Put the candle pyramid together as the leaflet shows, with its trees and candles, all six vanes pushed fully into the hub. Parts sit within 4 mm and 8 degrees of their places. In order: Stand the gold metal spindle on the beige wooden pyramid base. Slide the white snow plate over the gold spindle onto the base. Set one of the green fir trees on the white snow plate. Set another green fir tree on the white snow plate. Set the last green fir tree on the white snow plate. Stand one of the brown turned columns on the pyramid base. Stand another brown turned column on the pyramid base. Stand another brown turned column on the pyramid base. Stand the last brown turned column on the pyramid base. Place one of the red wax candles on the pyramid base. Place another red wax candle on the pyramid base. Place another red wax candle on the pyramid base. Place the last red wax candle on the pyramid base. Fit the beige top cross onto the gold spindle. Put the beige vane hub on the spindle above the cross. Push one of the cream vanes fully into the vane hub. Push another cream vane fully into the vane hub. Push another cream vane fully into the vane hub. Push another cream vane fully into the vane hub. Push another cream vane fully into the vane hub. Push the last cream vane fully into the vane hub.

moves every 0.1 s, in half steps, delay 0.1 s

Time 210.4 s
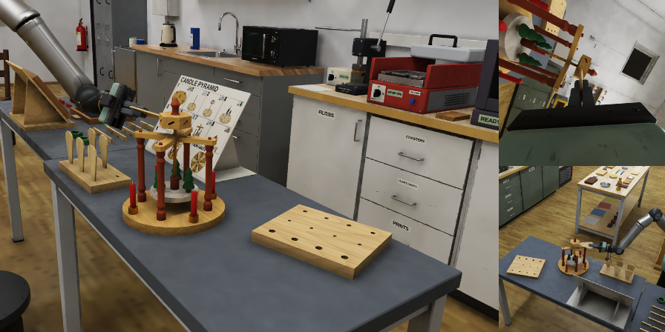C519 R439564540580500440530414540004e330498578

R508500496
hold
hold
hold
R498500494500494498500
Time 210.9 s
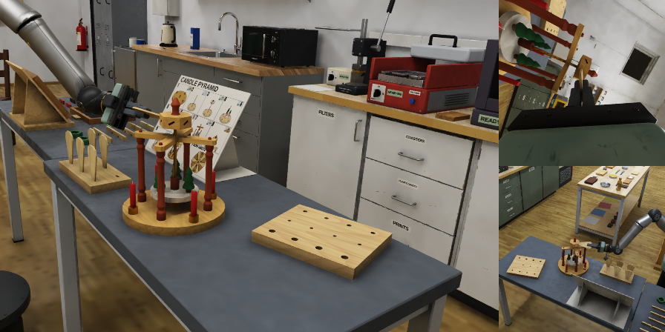C519 R441564538580500441530414540004e331499578

R493500490500486498500
R489500483500476500500
R489498479500470500500e464496456
R488500473500466500500e459502446
R488500473500464500500e459506444
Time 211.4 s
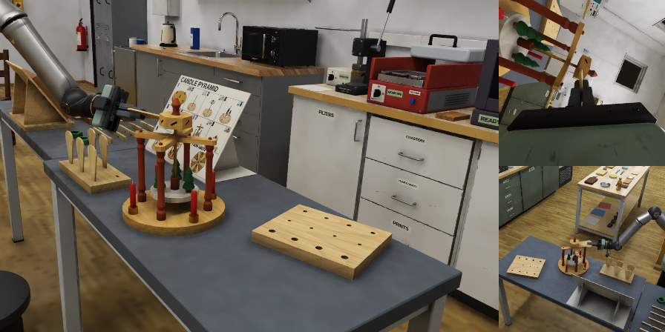C519 R438564533592500460520413546004e323499569

R488500471500462500500
R492500470500462500500
R494500468500462500500
R496500468500462500500
R498500466500462500500
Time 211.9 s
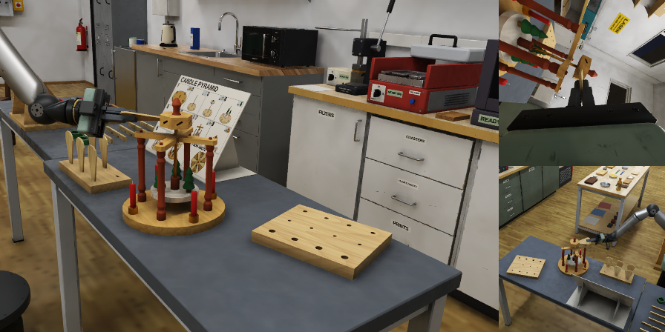C519 R436564525600500494503413550004e314505554

R500500468500462500500
R502500468500462500500
R504500468500464498500
R506500472500466498500
R507500478500470500500
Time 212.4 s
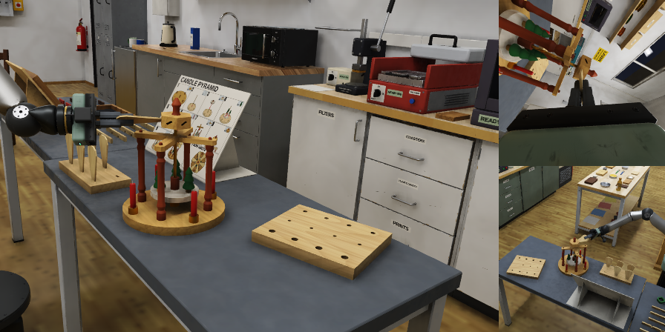C519 R437564517597500526487413548004e315516547

R507500484500480500500
R505502490502488500500
R502500494502494500500
hold
R500500500
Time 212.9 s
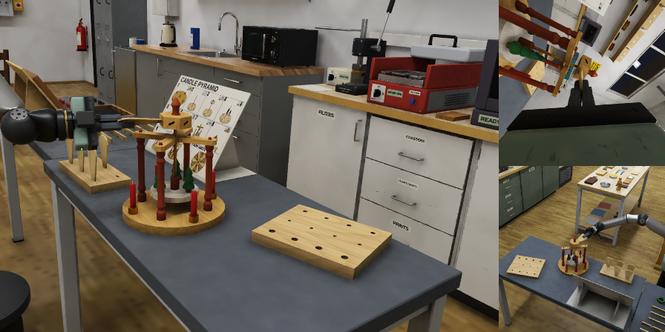C519 R438564514592500540480413545004e321529545

hold
hold
R500500500498498500533
hold
R500500500500500500500
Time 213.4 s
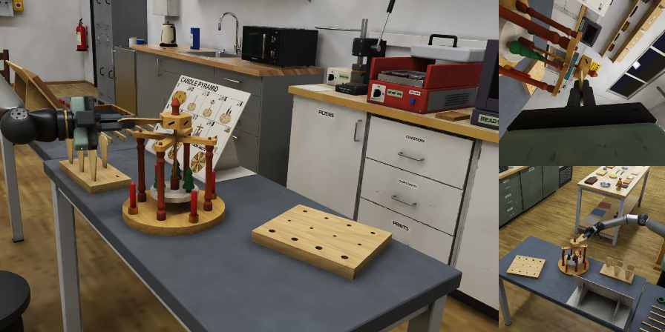C519 R438564514591500540480413546021e321529545

hold
hold
hold
R479500491
R459500482
R449500477500504502500
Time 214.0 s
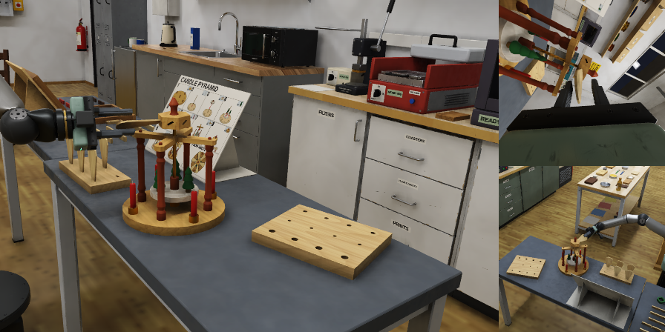C519 R437564513592500540480413546037e320528544

R451502481498508504500e457460490
R459502488498518508500
R470502496497526512500
R478504503497530516500
R480506503499532518500
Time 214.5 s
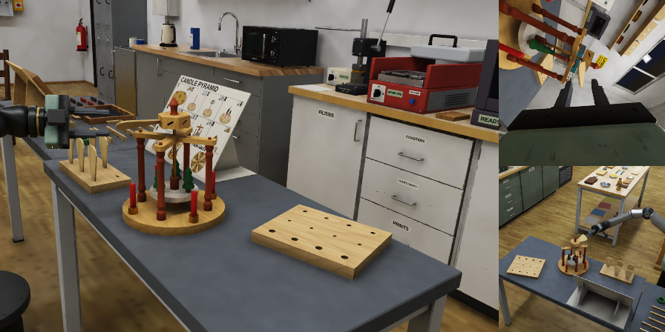C519 R424564510597507525494413549037e308511546

R482506507499532520500
R485506511499532520494
R483508513501530520500
R483508515503530520500
R483508517503530522500
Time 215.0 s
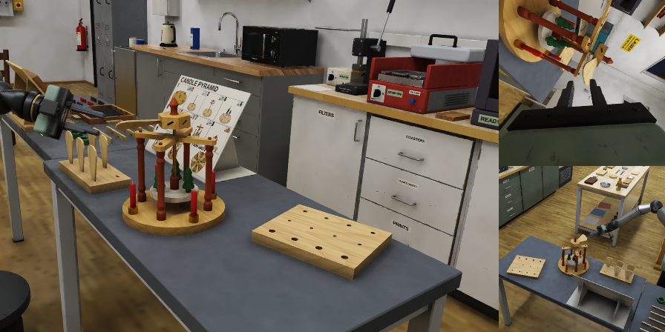C519 R419566512597525496524415546031e304494557

R483508521505530524500
R481510523507528524500
R479510527507526526500
R480510531510524528500
R480510535512522527500
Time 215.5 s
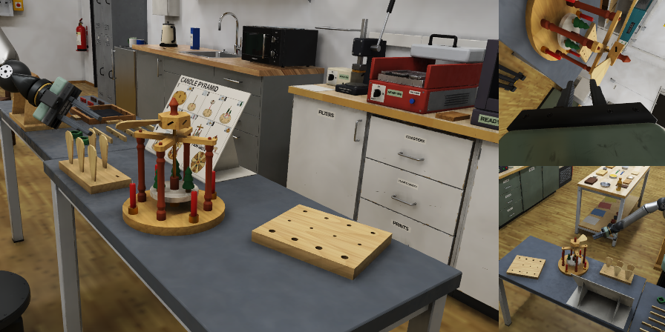C519 R414569518584547473553421531031e306483573

R480512539514520527500
R480514543514516529500
R481516547516510533500
R481516549516506533500e477500477
R479516549516500533500e483504475
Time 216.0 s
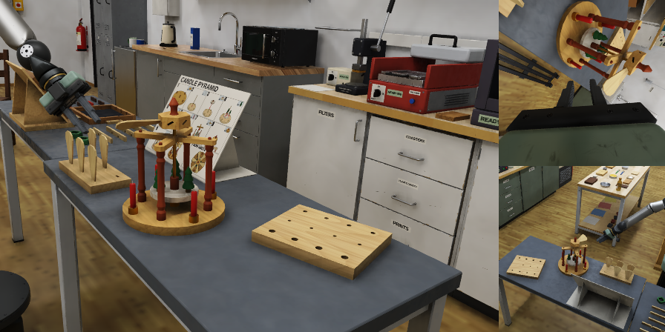C519 R408573530563572470577437512031e302479576

R483518555516492533500
R483518549516488531500
R485518547514484529500
R484516545512478529500
R486518541510476528500
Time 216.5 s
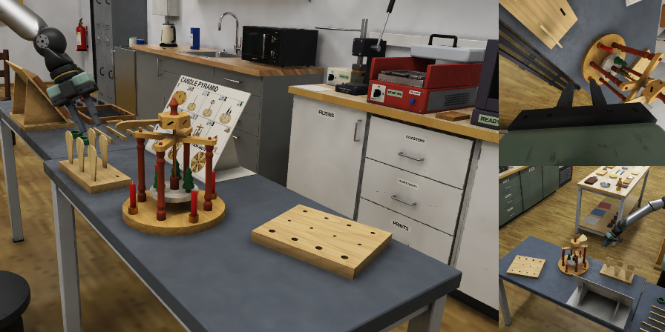C519 R403577544541590486591461514031e301483569

R488518535507474526500
R490518535505474526500
R490516531503472524500
R490516529503470522500
R489518525501470520500
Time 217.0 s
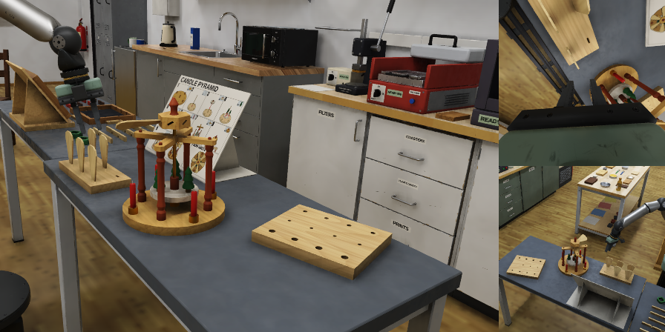C519 R400582553520598499592482536031e307489564

R491520521499470520500
R493520518497470520500
R493524516497472518500
R495526512497478512500
R496528508498486508500
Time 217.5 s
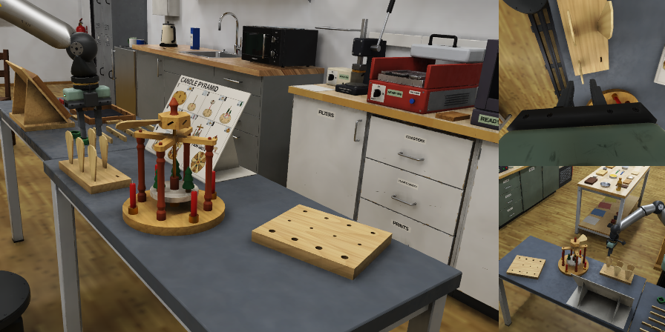C519 R398587558503600501581497558031e313494564

R498516502
R500506500500498500500
hold
hold
hold
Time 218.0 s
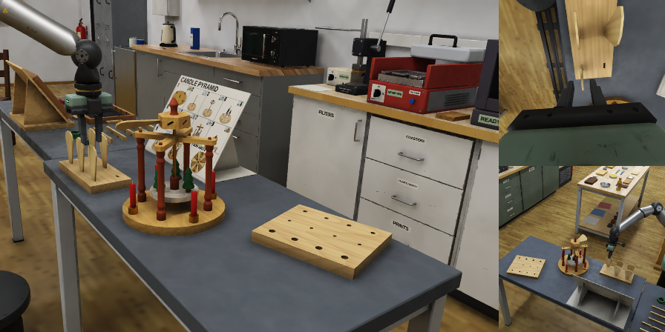C519 R397591559500600500577500564031e315496563

R500514500
R500530500
R500540502500498500500
R500540502
R500538500
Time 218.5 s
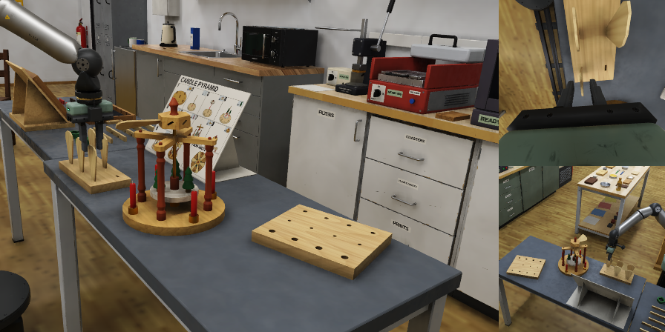C519 R397599560500600500577500564031e317499562

R500530500
R500516500
hold
hold
R500500500500500500470
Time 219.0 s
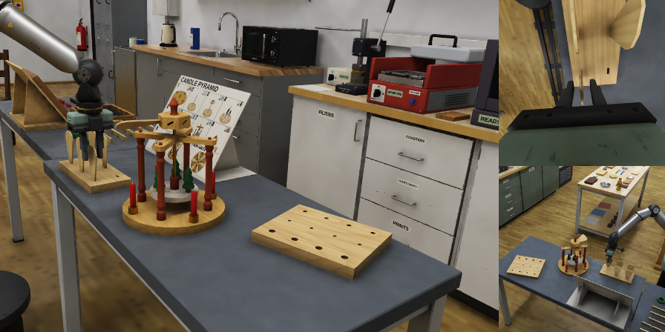C519 R397603560500600500577500564031e318500561

hold
hold
hold
hold
hold
R500480500
